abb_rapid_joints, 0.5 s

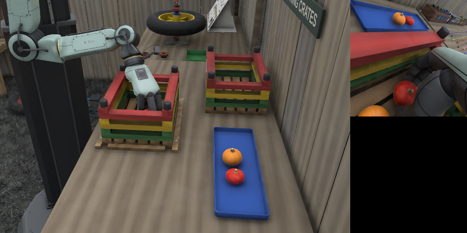R joints -63 -14 116 -32 -83 60, 329 269 903, 0 0 -100, 100 2 0, 49, tips 19 22 149, 31 90 150, 9 91 150, -13 51 67. Torso joints 792. Base. Camera 1262 -60 1483, -78 35 -52, 41 91 0
MoveAbsJ [-62.6,-14.3,115.7,-31.9,-82.7,60.2], vmax, fine, tool0;
g_MoveTo 49.2;
Set_thumb [19.3,22.1,148.8];
Set_index [31.1,90.2,150.1];
Set_middle [8.5,90.7,149.6];
Set_ring [-13.4,51.4,66.9];
Set_torso [792.1];
Set_base [0.0,0.0,0.0];

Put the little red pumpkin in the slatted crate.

MoveAbsJ [-62.7,-14.2,115.6,-32.1,-83.1,60.7], vmax, fine, tool0;
g_MoveTo 50.9;
Set_thumb [19.3,21.1,148.7];
Set_index [31.0,91.2,150.1];
Set_middle [8.0,91.8,149.6];
Set_ring [-13.4,51.5,66.8];
